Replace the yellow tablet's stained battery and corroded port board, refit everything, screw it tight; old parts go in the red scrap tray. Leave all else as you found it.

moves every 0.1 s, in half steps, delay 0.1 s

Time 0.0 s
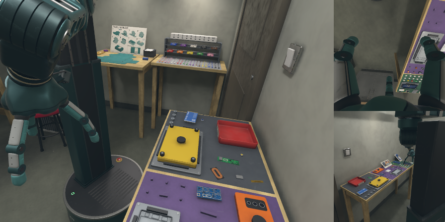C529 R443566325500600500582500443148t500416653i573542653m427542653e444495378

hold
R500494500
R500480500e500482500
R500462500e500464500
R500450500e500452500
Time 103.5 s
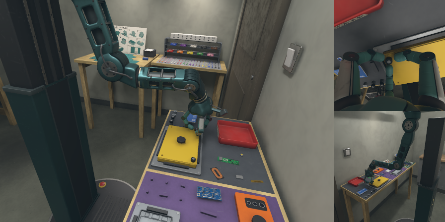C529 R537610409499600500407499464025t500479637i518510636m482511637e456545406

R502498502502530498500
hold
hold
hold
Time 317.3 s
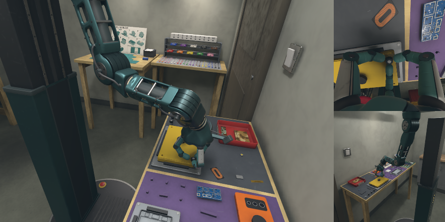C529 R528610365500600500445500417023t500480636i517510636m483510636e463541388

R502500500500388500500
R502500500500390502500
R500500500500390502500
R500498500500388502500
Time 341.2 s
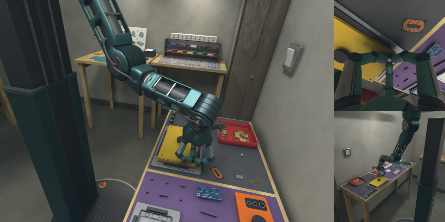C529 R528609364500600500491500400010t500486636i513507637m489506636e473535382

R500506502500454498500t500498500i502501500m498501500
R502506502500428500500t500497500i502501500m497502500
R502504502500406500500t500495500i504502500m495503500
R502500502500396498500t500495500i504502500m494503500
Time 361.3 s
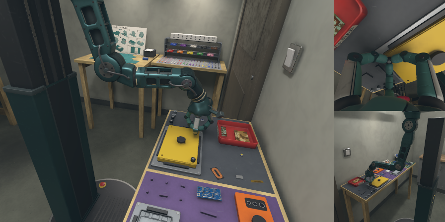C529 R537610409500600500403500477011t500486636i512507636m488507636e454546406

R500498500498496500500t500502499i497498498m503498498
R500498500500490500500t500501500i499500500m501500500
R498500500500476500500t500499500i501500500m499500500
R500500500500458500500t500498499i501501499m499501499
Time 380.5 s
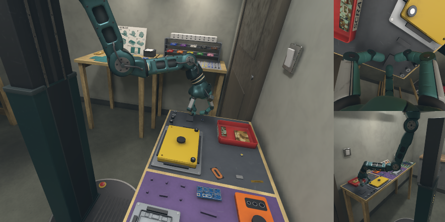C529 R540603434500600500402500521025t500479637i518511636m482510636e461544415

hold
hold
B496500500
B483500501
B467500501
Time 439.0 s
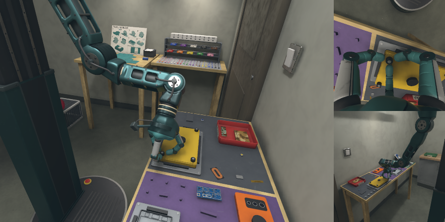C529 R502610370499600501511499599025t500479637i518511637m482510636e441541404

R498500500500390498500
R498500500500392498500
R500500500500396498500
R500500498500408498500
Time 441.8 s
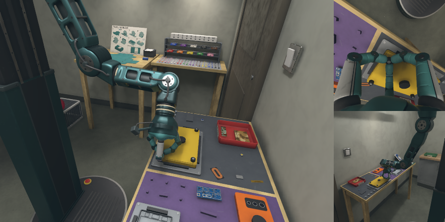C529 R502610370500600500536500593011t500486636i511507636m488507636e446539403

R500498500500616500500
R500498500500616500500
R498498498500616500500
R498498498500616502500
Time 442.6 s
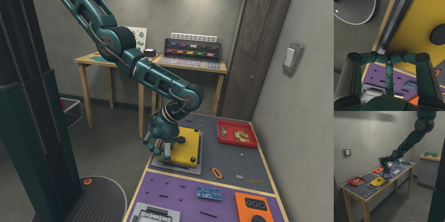C529 R502610370500600500583500445011t500486636i511507636m488507636e463524387

R498500500502616500500
R498500500500616500500
R498500500500618498500
R498500500500616498500
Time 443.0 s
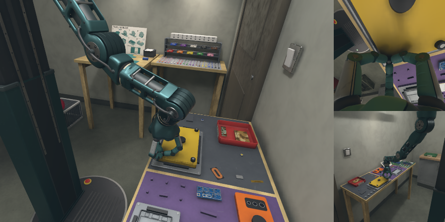C529 R502610370499600500525500403011t500486636i512507636m488507636e454531385

R498500500500616498500
R498500500500618498500
R498500502498618498500
R498500502498618498500
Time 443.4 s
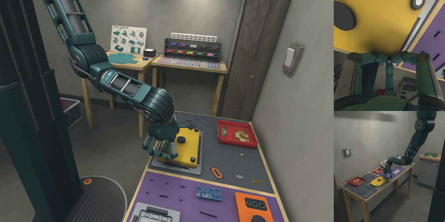C529 R502610370499600500445500416011t500486636i512507636m488507636e440540391

R498500502497618496500
R498498502497618496500
R498498502498612498500
R498498502498604498500
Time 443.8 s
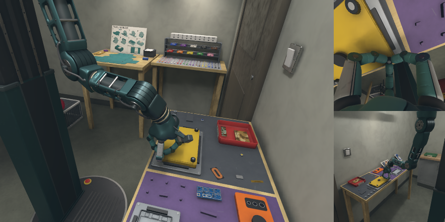C529 R502610370499600501400499493011t500486636i512507636m488507636e429545400

R498498502498584498500
R500498500497548496500
hold
hold
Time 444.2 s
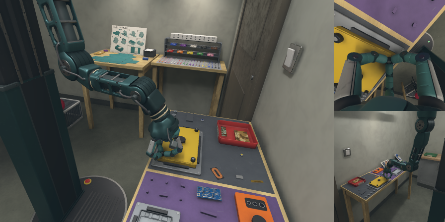C529 R502610370500600501403500523011t500486636i512507636m488507636e426546403

R500498500498492500500t500505497i492495494m508494494
R500498500498484500500t500502499i496498498m503498498
R498498500498468500500t500499500i501500500m499500500
R500498500498448498500t500499500
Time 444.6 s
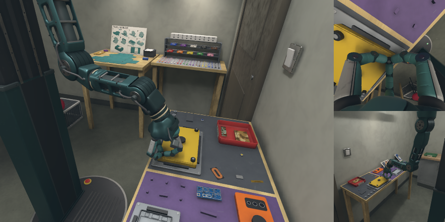C529 R502610370500600500401500511012t500485636i512507636m488507636e427545403

R500500500500422500500t500499500i502501500m499501500
R500500500500402500500t500498499i502501499m498501499
R500500500500392500500t500496500i504502500m496502500
R502500500500388500500t500495500i505503500m496502501
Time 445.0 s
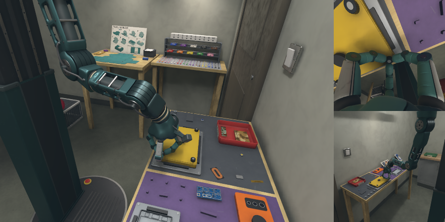C529 R501610370500600499414499449018t500482636i515509636m485508636e432543397

R502498498502388500500t500497500
R502498498502390500500t500499500i502501500m498501500
R500500500500390500500
R500500500500388500500
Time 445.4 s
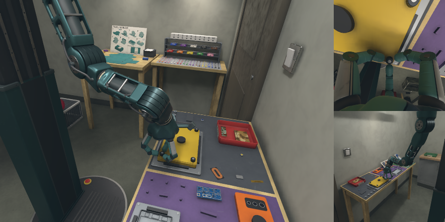C529 R502610370501600499487500401025t500479636i518511636m482510636e444537389

R502498500500388502500
R502498500500388502500
R502498502500390500500
R500500502500390500500
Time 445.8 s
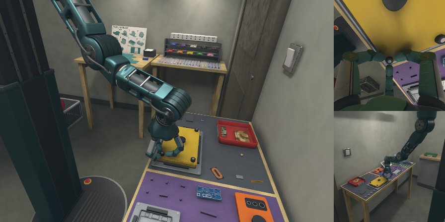C529 R502610370500600500554500416025t500479636i518511636m482510636e458528385

R500500502500388500500
R500498502500388500500
R500498502500390502500
R500500500500390502500
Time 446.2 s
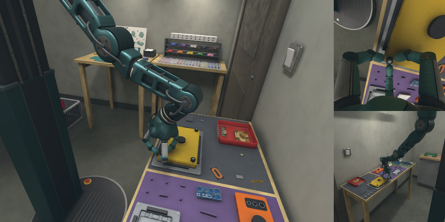C529 R502610370500600501599500490025t500479636i518511636m482510636e464525389

R500500500500390500500
R500500500498390500500
R498500502498388500500
R498500502500388500500
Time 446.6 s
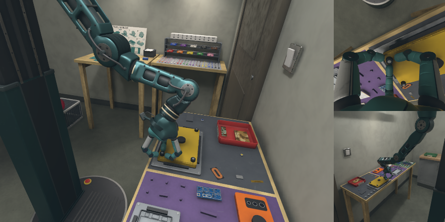C529 R502610370500600500583500556025t500479636i518511636m482510636e457532398

R498500500500390500500
R498500500500390500500
R498500500500388500500
R498502500500388498500
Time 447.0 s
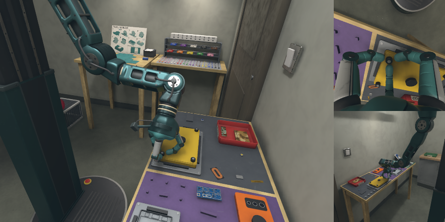C529 R502610370499600501517500599025t500479636i518511636m482510636e442541403

R498502500500390498500
R498500500500390500500
R500500500500394500500
R500500498500400498500
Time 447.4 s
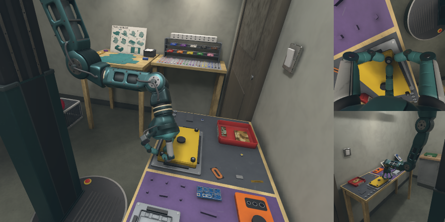C529 R502610370499600500435499576025t500479636i518511636m482510636e430545405

R500500498500432498500
R499498496498470498500
R500500498
hold
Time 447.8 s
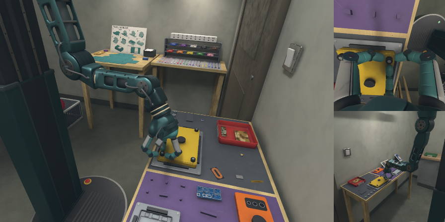C529 R502610370500600499420501560025t500479636i518511636m482510636e427546405

Rt500502500i499499500m501499500
Rt500505500i496498500m504498500
R500500500t500505500
Rt500504500i496498500m504498500
Rt500504500i496498500m504498500
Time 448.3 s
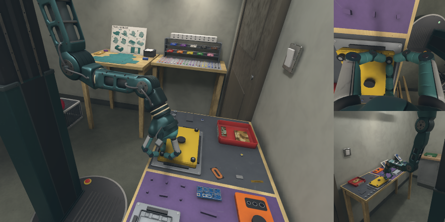C529 R502610370500600499420501560016t500484636i515509636m486508636e427546405

Rt500499500i496498500m504498500
Ri496498500m499500500
Rt500502499i498499498m503499498
Rt500509495i490494492m510494492
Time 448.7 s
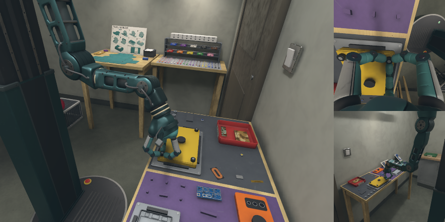C529 R502610370500600499420500560013t500485636i512507636m487507636e427546405

Rt500512492i486492488m515491488
R500500500500502500500m514492489
R500500500502532500500t500510493
R500500502502570500500
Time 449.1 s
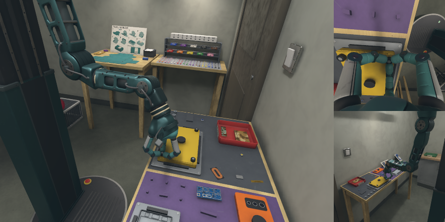C529 R502610370500600500430500572011t500486636i511507636m488507636e427546405

R500500502500596500500m514492489
R500500502498604500500t500512492i485491487m516491487
R500500500498606500500t500513490i483490485m518490484
R500500500500608500500t500514490i482490484m519489483
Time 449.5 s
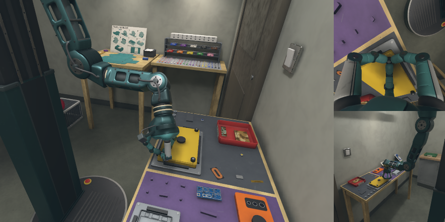C529 R502610370500600500487500599011t500486636i511507636m488507636e437543405

R500500500500606500500
R500500500500606500500
R500500500500606502500
R500500500500606502500
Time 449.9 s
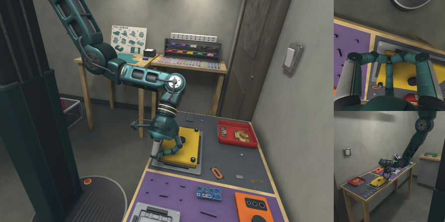C529 R502610370500600500560500580011t500486636i511507636m488507636e451536401

R500500500500606500500
R498500500500606500500
R498500500500604500500
R498500500500604500500
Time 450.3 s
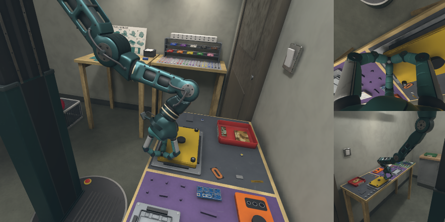C529 R502610370500600500600500508011t500486636i511507636m488507636e462528394

R498500500500606500500
R498500500500606500500
R498500500500606500500
R498500500500606500500
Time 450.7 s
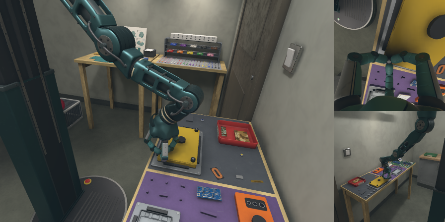C529 R502610370500600500583500445011t500486636i511507636m488507636e463524386

R498500500502606498500
R498500500500606498500
R496500501500608498500
R498500500500606500500
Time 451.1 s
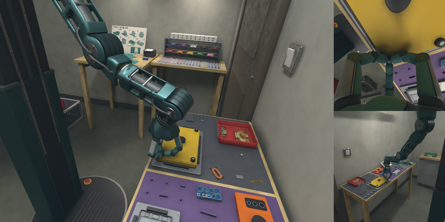C529 R502610370500600500513500401010t500487635i512507636m488507636e453531386

R498500500500578498500t500514489i481490484m520490482
R498500500500538498500i481490484m520490483
Ri481490484m520490482
Ri480490483m520490482
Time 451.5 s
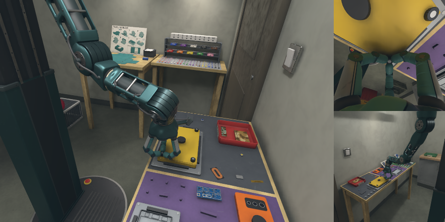C529 R502610370500600501488501401010t500487635i512507636m488507636e447535387

Rt500512491i482491485m519491484
Rt500506496i491496494m509495494
Rt500499500i499500500m501500500
Ri501500500m499500500
Rt500498500i501501500m498501500
Rt500497500i502501500m498501500
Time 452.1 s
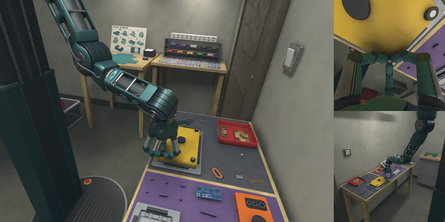C529 R502610370500600501488501401013t500486636i513508637m487507636e446535388

Rt500496500i503502500m496502500
Rt500491500i508505499m492505500
Rt500486502i513508499m488507500
Rt500488501i510506500
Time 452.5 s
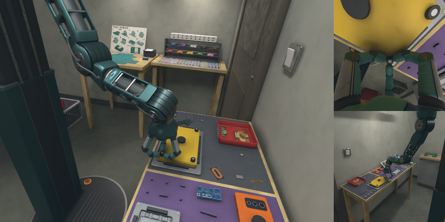C529 R502610370500600500488500401032t500476636i521512636m479512636e446536388

hold
hold
hold
hold
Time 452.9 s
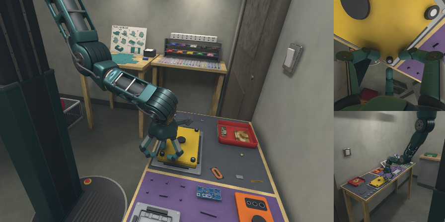C529 R502610370500600500488500401045t500469637i527516636m473515636e446536388

hold
R500490500
R500476500
R500456500500506500500
R502440500500514500500
